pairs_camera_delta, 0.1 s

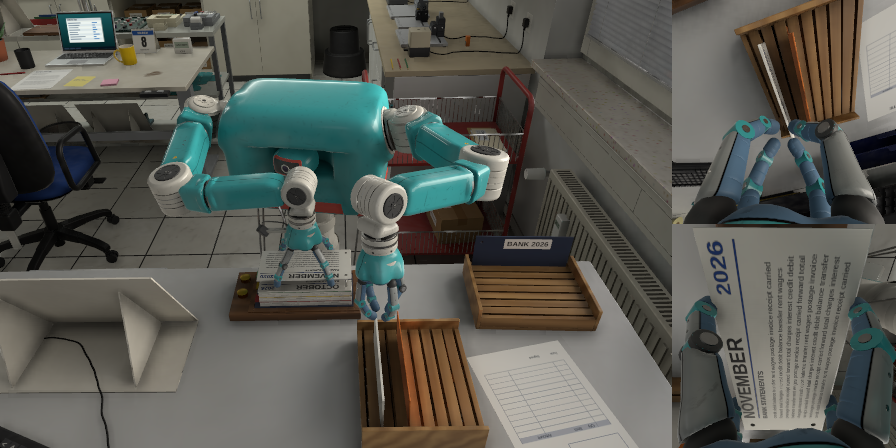R -71 99 1155, 2 82 58, 71 -42 57, 126, tips 0 -82 117, 81 0 118, 0 81 118, -84 0 116. L 79 153 891, 5 90 43, 88 -24 40, 17, tips 0 16 123, 16 0 123, 0 -15 123, -15 0 123. Base. Camera 1583, -2 -82 -57

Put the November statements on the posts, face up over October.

R: position x=+0 y=+0 z=+0 thumb thumb_x=+0 thumb_y=+10 thumb_z=+5 index index_x=-13 index_y=-3 index_z=+6 middle middle_x=+0 middle_y=-10 middle_z=+5 ring ring_x=+12 ring_y=-3 ring_z=+6 | L: position x=-2 y=+13 z=+4 rotation rx=+1.5 ry=-2.7 rz=-1.4 grip=-1 thumb thumb_x=+0 thumb_y=+0 thumb_z=+0 index index_x=-1 index_y=+0 index_z=+0 middle middle_x=+0 middle_y=-1 middle_z=-1 ring ring_x=+0 ring_y=+0 ring_z=+0 | base forward=+0 left=+0 turn_left=+0.0
